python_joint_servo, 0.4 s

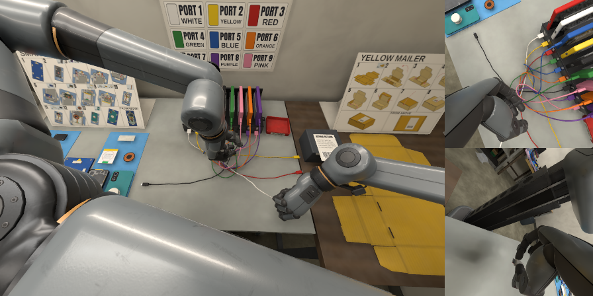R joints 76 81 -108 125 -50 50 38, 294 -103 67, 15 39 -91, -94 34 -1, 0, tips 16 34 107, 25 56 109, 6 45 63, -14 43 56. L joints 99 77 -100 136 -93 58 18, 384 71 160, 43 -63 -64, 27 -59 76, 15, tips 17 -31 123, 25 -63 124, 6 -63 125, -13 -40 67. Torso joints 637. Base. Head 18 58. Camera 116 21 577, 51 17 -84, 31 -95 0
right.servo_j([1.319, 1.406, -1.892, 2.174, -0.879, 0.873, 0.655])
right.gripper.move(0.000)
right.move_thumb(0.016, 0.034, 0.107)
right.move_index(0.025, 0.056, 0.109)
right.move_middle(0.006, 0.045, 0.063)
right.move_ring(-0.014, 0.043, 0.056)
left.servo_j([1.720, 1.352, -1.737, 2.369, -1.619, 1.008, 0.311])
left.gripper.move(0.015)
left.move_thumb(0.017, -0.031, 0.123)
left.move_index(0.025, -0.063, 0.124)
left.move_middle(0.006, -0.063, 0.125)
left.move_ring(-0.013, -0.040, 0.067)
torso.move(0.637)
base.move(0.000, 0.000, 0.000)
head.move(0.318, 1.005)

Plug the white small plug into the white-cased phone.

right.servo_j([1.355, 1.317, -1.802, 2.097, -0.871, 1.052, 0.376])
right.move_thumb(0.018, 0.043, 0.103)
right.move_index(0.024, 0.047, 0.104)
right.move_ring(-0.013, 0.042, 0.056)
left.servo_j([1.721, 1.353, -1.737, 2.369, -1.617, 1.008, 0.309])
left.gripper.move(0.016)
left.move_middle(0.006, -0.064, 0.124)
head.move(0.319, 1.005)
